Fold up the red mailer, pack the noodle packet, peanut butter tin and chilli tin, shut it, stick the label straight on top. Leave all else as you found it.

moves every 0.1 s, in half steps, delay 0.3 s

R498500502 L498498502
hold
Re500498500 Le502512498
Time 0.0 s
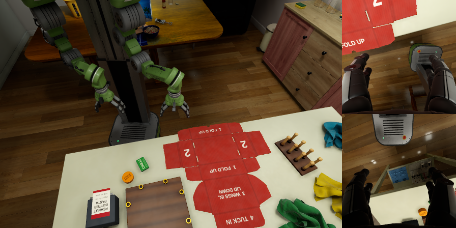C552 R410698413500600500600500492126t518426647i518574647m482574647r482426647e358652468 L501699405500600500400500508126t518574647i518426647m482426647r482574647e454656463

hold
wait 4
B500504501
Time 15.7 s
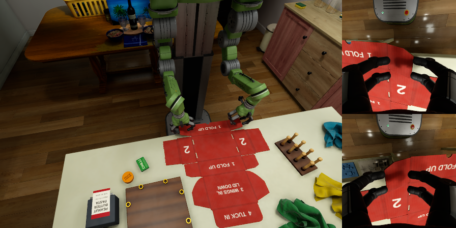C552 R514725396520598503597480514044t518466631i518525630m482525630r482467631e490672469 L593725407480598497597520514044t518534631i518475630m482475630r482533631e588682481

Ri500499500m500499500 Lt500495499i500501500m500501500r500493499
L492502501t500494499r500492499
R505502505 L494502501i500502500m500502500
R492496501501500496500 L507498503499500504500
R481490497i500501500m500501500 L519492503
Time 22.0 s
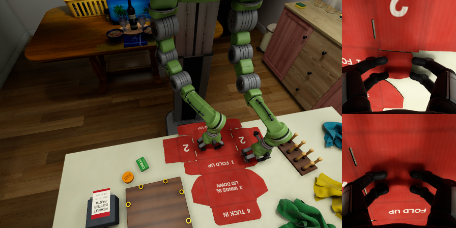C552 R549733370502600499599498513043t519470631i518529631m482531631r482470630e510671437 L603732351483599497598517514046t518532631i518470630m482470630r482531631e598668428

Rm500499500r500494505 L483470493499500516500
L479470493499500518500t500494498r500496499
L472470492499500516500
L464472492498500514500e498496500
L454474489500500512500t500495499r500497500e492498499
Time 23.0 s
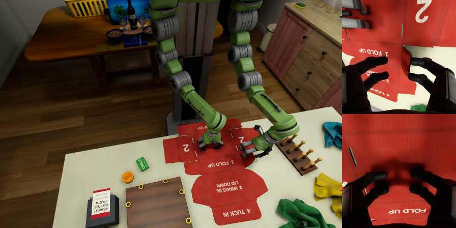C552 R549733370502600499599499513043t518470631i518530631m482530631r482470631e510671437 L592715350468595495594532513041t518527629i518470630m482470630r482527628e598665427

L456562491t500506503r500507504
L472558492t500504502r500503500
Rt500498504r500492504 L487556496t500503501
Ri500503502 L493548497500500498500
L497536494499500496500t500501499
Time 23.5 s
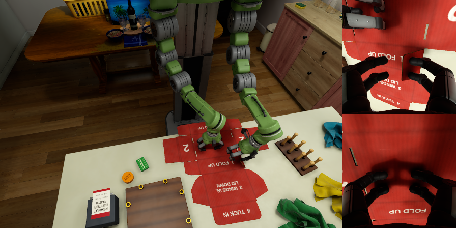C552 R549733370502600499599498513044t518471631i518531631m482530631r482471630e510671437 L578721348468595496594532513041t518528630i518470630m482470630r482529631e592666426

Rt500498504
L502496498
L508460499
L518422499502500498500t500501501
Rr500493505 L531404505501500494500r500501501
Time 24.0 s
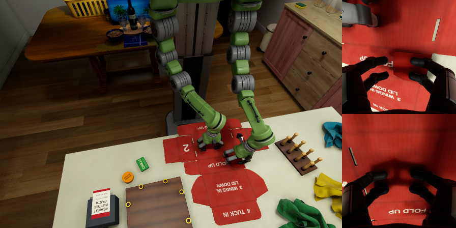C552 R549733370502600499599498513044t518470630i518530630m482530631r482470630e510671437 L576730347470595496594531513043t518529630i518470630m482470630r482529630e591668426

L538416524502500489500
Rm500501500 L542450558502502489500t500499500
Rt500498504 L542484586503502493500
L539510603503500495500r500499499e506542588
Ri500503502 L532524606503500495500e501542595
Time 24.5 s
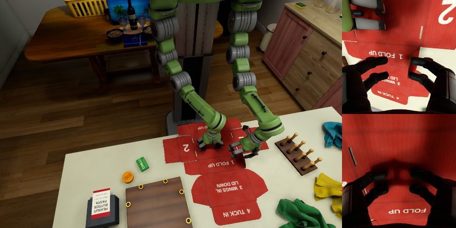C552 R549733370502600499599498513044t518470630i518530630m482530631r482469630e510671437 L581713350473596496595527513044t518531631i518470630m482470630r482530631e592665428

Rr500494505 L525536605503500495500e496540598
L521542604503500495500e494538600
L521546606503500495500e492538601
R495540507 L519546604503502495500e488534599
L519546602
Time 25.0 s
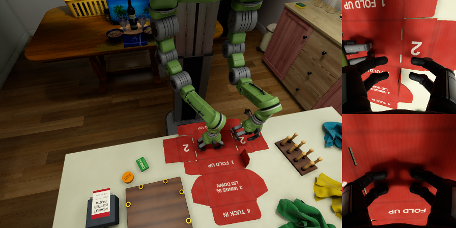C552 R549733370502600499599498513044t519470630i518530630m482530631r482469630e510671437 L590714375478598496597522513044t518530631i518470630m482470630r482530630e593674451

L517542592504500497500
L514532571504500497500
L509522543504500497500
Rr500495506 L505512517
hold
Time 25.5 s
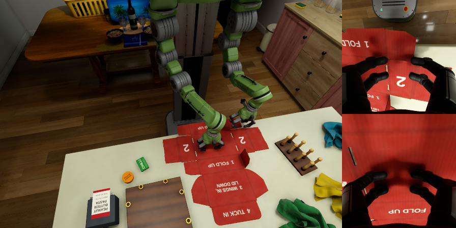C552 R549733370502600499599498513044t519470630i518530630m482530631r482469630e510672437 L595725402481598497597519513044t518530631i518470630m482470630r482530630e589682476

hold
hold
hold
Rt500499503
L499502494
L499504494
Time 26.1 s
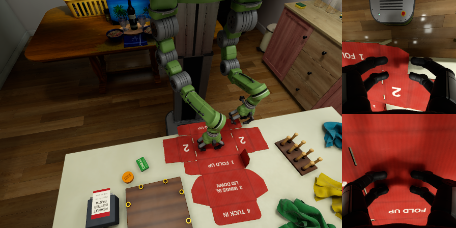C552 R549733370502600499599498513044t519470630i518530630m482530631r482469630e510672437 L596728409483598498598518513044t518530631i518470630m482470630r482530630e588683482

Rr500495506 L501504494
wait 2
L499516496
Rr500496506 L499528496
Ri500502503 L499530496
L497522496
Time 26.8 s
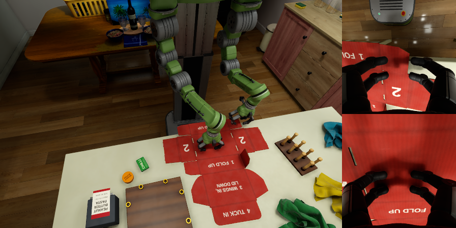C552 R549733370502600499599498513044t519470630i518530630m482530631r482469630e510672437 L596728408483598498598518513044t518530631i518470630m482470630r482530630e588683482

Rt499498503 L493512495
L487504494
L489500494500500500500
L493498495r500499501
L495492495
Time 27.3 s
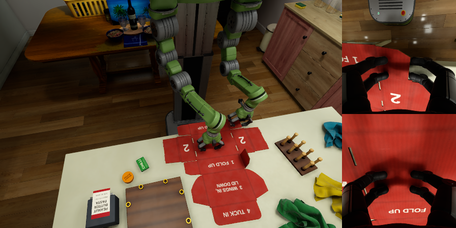C552 R549733370502600499599498513044t518470630i518530631m482530631r482469630e510672437 L595733408483598498598517513044t518530631i518470630m482470630r482530630e588685482

Rt500499503r500497505 L493486495
L491480495t500497499r500497500
L489476494500500502500r500496500
Ri500503502 L487474494499500508500
L487472494498500514500t500496499r500496499
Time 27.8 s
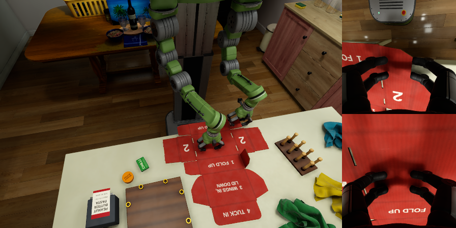C552 R549733370502600499599498513044t518470630i518530631m482530631r482469630e510672437 L594731408483599497598517513046t518532631i518470630m482470630r482532631e588684482

Rt501499503r500498505 L483470493499500518500r500496499
L479468493501500516500t500497499r500496499
Ri500503502 L472468492500500514500
L466470491500500510500t500499500
L458474491r500499500
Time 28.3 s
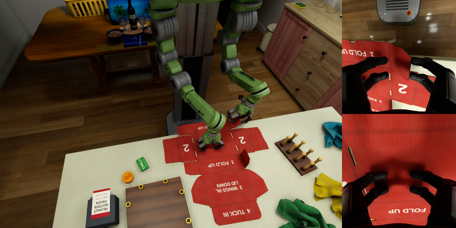C552 R549733370502600499599498513044t518470630i518530630m482530631r482469630e510672437 L591723408475597496596525513043t518529630i518470630m482470630r482530631e588681482

L449480488r500500499
Ri500503503 L443492487500500502500t500501500
L441508487r500501500
Rt500498503 L445528489
L452544490
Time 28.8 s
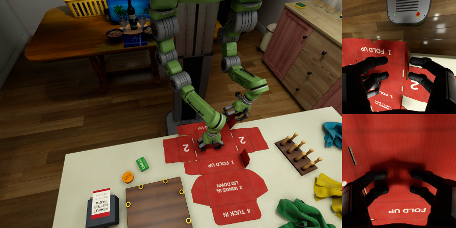C552 R549733370502600498599498514044t519470630i518530630m482530631r482469630e510672437 L581716406469595496594532513042t518528630i518470630m482470630r482528630e588677481

L468556491t500501500r500501500
L483560493
L493552495500500498500
L497538496r500502501
L499522496500500498500
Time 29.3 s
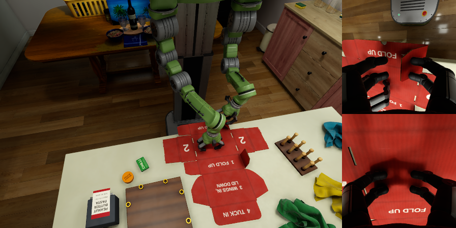C552 R549733370502600499599498513044t519470630i518530630m482530631r482469630e510672437 L569723405468595496594532513043t518529630i518470630m482470630r482529630e588681482

Rr500498505 L501504496t500500501
Rt499498503 L506472497502500500500t500501502
Re493512507 L512436498e500488488
L524412498501500496500r500501501
R495542507 L538412494501500492500
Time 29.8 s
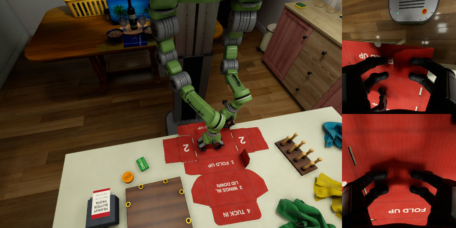C552 R549733370502600498599498513044t519470630i518530630m482530631r482469630e510672437 L568730404470595495594531513043t518529630i518470630m482470630r482529630e588683482

L557438477503500491500t500500499r500499500e504456465
L576472455503500493500
Ri500502503 L587494439503500493500
Rt500497504 L591506436501500494500
Re495516505 L590516441501500494500e523488444
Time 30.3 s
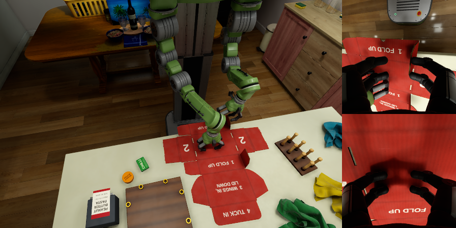C552 R549733370502600498599498513044t518471630i518530631m482530631r482470630e510671437 L575712404474596496595527513044t518530631i518470630m482470630r482531631e588676478

L591530451501500494500e527496453
Rt501497504e495518505 L593542460501500494500e528512459
L592552467499500494500
L591554471499500494500
L587552474499500494500
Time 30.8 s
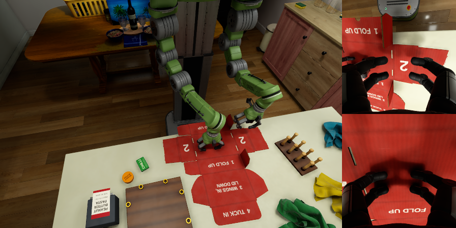C552 R549733370502600499599498513044t518470630i518530631m482530631r482469630e510671437 L598714390478597498597522513044t518530630i518470630m482470630r482530631e593673463

L569542479499500494500
L548530484
L525516490499500496500
hold
hold
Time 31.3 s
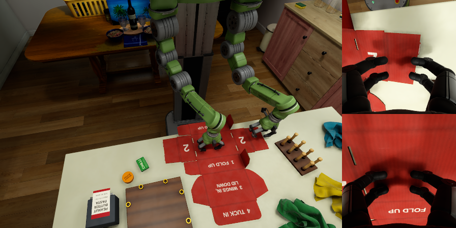C552 R549733370502600499599498514044t519470630i518530631m482530631r482469630e510671437 L620726384481598498597519513044t518530630i518470630m482470630r482530631e601677454

hold
Rt500497503i500503502 L499504496
hold
L499510496
L499524496
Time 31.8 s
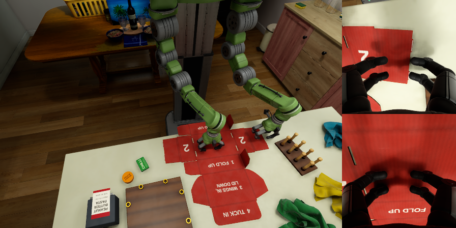C552 R549733370502600499599498514044t519470630i518530631m482530631r482469630e510671437 L623727383483598497598518513044t518530630i518470630m482470630r482530631e602677453

L499532496
Rt499497504 L499530496
Ri500503503 L495520497
L489510496
L485504496502500500500
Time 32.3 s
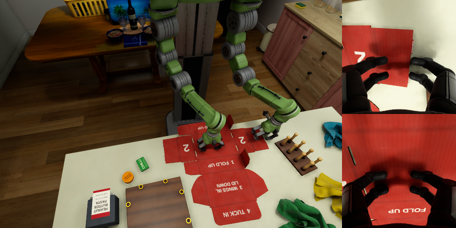C552 R549734370502600498599498513044t519470630i518530630m482530631r482469630e510671437 L623731383483598498598518513044t518530630i518470630m482470630r482530631e602679453

Rt500497504 L489502496t500499501
Rr500499506 L491498497
L491492497
Ri500504503 L491486497t500496499
L489478496t500495499r500496499
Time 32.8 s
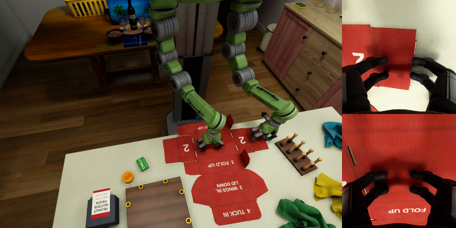C552 R549733370502600499599498513044t518470630i518530630m482530631r482469630e510671437 L622733383483599498598517513046t518533631i518470630m482470630r482532631e601679453

L485474494501500504500t500494498
L483472495500500510500t500493498r500495498
L479472493498498514500t500492497r500494498
L475472494498500514500t500491497r500493498
Rt501498504 L466472493498500514500
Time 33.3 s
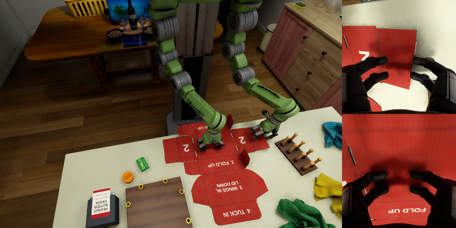C552 R549733370502600499599498513044t518470630i518530630m482530631r482469630e510671437 L621728383483599498598517513047t518534632i518470630m482470630r482533632e601677453

L460474492500500512500t500491498r500493499
L477484494502500510500
L510498498501500508500t500492499r500495500
Ri500504503r500499505 L539516502t500495500r500497501
L551526502t500502501r500501501
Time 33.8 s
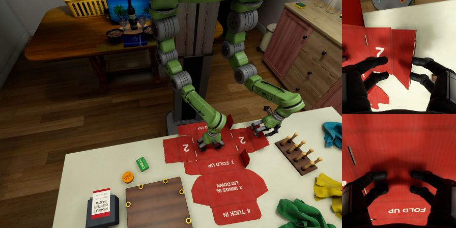C552 R549733369502600498599498514044t519470630i518530630m482530631r482469631e510671437 L617718382474596496596526513044t518531629i518470630m482470630r482530629e602673453

Rt500496504 L539526502t500506502r500504501
L520516501r500504501
Rr500498505 L506506499500500498500
L499502496
Lt500501500
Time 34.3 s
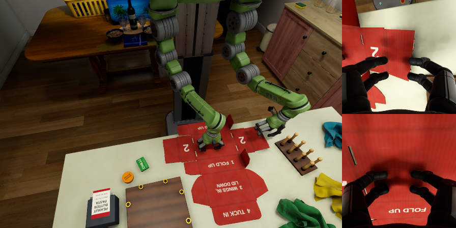C552 R549733369502600499599498513044t519471630i518531631m482530631r482470631e510671437 L624721383470595496595530513040t518527630i518470630m482470630r482527630e606673451

L499516496
Rr500498505 L501540496
R495542509 L502554498
Rt499496503 L499548496
Rr500497504 L497532496
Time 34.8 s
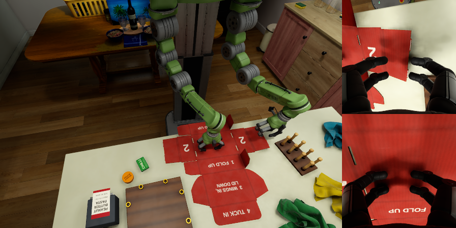C552 R549733369502600499599498513044t519471630i518530631m482530631r482470631e510671437 L625722383471596496595529513044t518530631i518470630m482470630r482529630e606673452

L497516496
hold
hold
Rr500498505
Rt500497504
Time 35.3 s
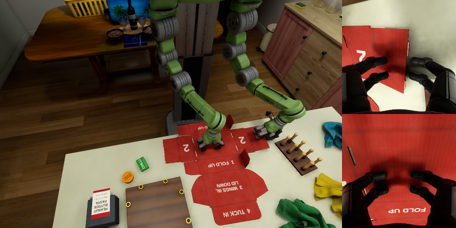C552 R549733369502600499599498513044t518470630i518530630m482530631r482469630e510671437 L625731383471596496595529513044t518530630i518470630m482470630r482529630e605677452

L500502498
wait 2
L500504498
hold
Rt501497504r500499505 L495502497
L479502495
L460502492501500504500
L443500489501500506500
Rt500497504 L437494486500500510500
Ri500505503 L445486489498500512500
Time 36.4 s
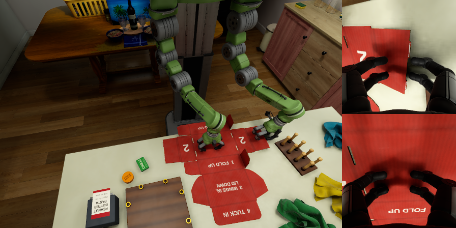C552 R549733369502600499599498514044t519470630i518530630m482530631r482469630e510671437 L623732383471596496595529513044t518530630i518470630m482470630r482529630e605677453

Re493512507 L458476491498500512500e492500501
L466466493499500508500
L466458491499500506500
L460454490501500504500t500497500
L454452489
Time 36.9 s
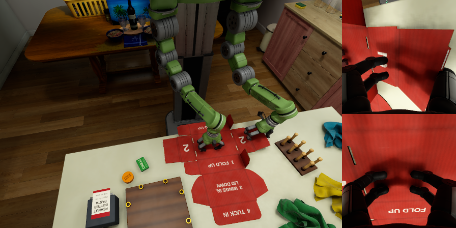C552 R549733369502600499599498514044t519470630i518530630m482530631r482470630e510671437 L610728382464593495592536513045t518531631i518470630m482470630r482531631e601677454

L447448488r500497499
L443448489t500497499
L437454488
L433464487r500498500
L431476487
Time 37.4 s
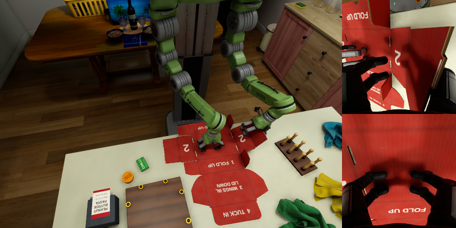C552 R549733369502600499599498513044t519470630i518530630m482530631r482470630e510671437 L600716380462592495591538513044t518531631i518470630m482470630r482531631e598673454

L437482488t500499500r500500501
Rt499497504 L458478491500500500500r500501500
L487466494502500498500r500501500
Ri500504503r500498506 L520448499501500494500
Rt500497504 L543434501502500489500
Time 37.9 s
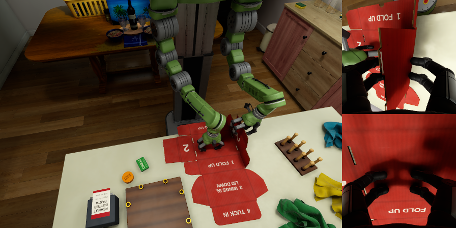C552 R549733369502600499599498513044t519470630i518530630m482530631r482470630e510671437 L583707378462592495591538513043t518529630i518470630m482470630r482529631e593669453

L549434504502500486500
Rr500497505 L545442503504500485500t500501500
L526468500502500489500
L512488496
Rt500496504
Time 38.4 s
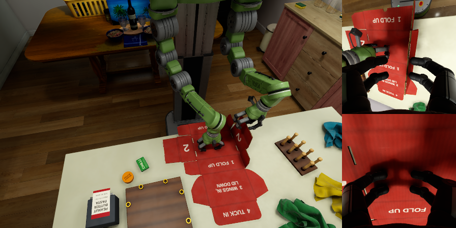C552 R549733369502600499599498513044t518471630i518531630m482530631r482470630e510671437 L588693378469595495594532513043t518529631i518470630m482470630r482530631e594659452

hold
hold
Rr500497505
R494530511t500494504i500506503m500502500r500494505 L491506493502500498500
R492508513505500495500t500493504 L478508489503500491500
R485486507507500493500i500507503r500493505 L459514484503500481500
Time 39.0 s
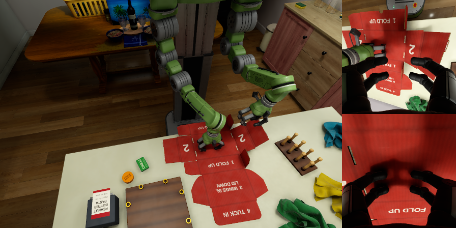C552 R549733369502600499599498513044t518470630i518530630m482530631r482470630e510671437 L591688379473596496595527513043t518530631i518470630m482470630r482530631e594655451

R468464493505500491500r500493504 L437518484503502471500e461502482
R449450472502500488500t500499500i500498498 L427530486503502469500e457502483
R427448451501500484500t500503497i500496497r500502497 L429552489502500477500e461514486
R416464435503500483500t500506497i500494498m500498500r500506496 L442580491502500486500
R419478424502500486500i500496499r500506496 L454596493
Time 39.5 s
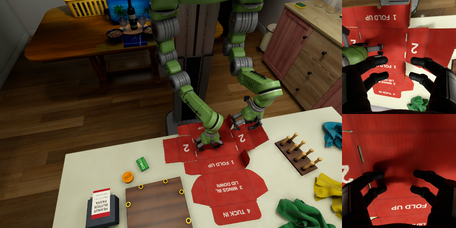C552 R546729368506600502599494514057t518464634i518537634m482532631r482464635e508670437 L582692375488599499598512513043t518530631i518470630m482470630r482530631e590656449

R426500419502500489500t500503500i500495499m500495498r500504500 L465606494
R432520418t500499500i500499500m500499500r500501499 L471612499
R442528430t500500501i500496499m500497499r500503498 L478604500
R459526448t500504499i500491497m500492498r500508496 L484594503
R475516472t501500500i500499499m500499500r500501499 L492574503
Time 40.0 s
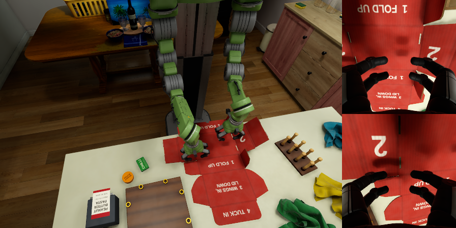C552 R526723350519598504597481513044t518470631i518530631m482529630r482469632e500664425 L570714373497600501599503513043t518530631i518470630m482470630r482530631e582664447

R490506489t500500499i500504501m500503501r500498501 L499556504
L503542504
Ri500503501 L501536504
L501542504r500501502
Rr500499500 Lt500501503r500501503
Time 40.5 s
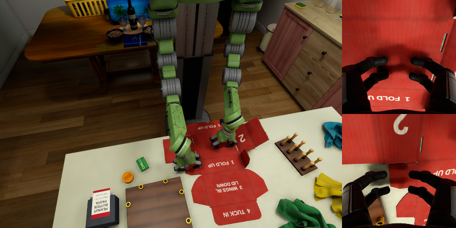C552 R518728340519598504597481513042t519470631i518528630m482528630r482472630e497660414 L567733372497600500599503513043t518529630i518470630m482470630r482529629e582673449

Lm500499502r500501504
Lt500500504i500499502
Lt500500505i500499503m500499503r500501505
Lr500502505
Lt500501506i500499504r500502506
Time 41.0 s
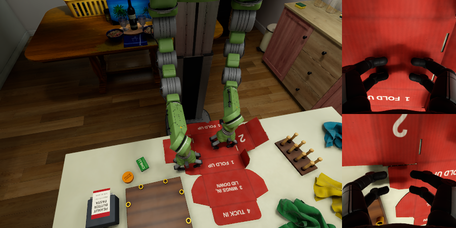C552 R518727341519598503597481514043t518470630i518530630m482529630r482470630e497660414 L567734372498600499599502513044t519530628i518470629m482470629r482530628e581673448

R501506492 Lm500499503
R502508488 Lr500503506
Lt500501505
Lt500502505i500499503
Lr500504505
Lt499502505
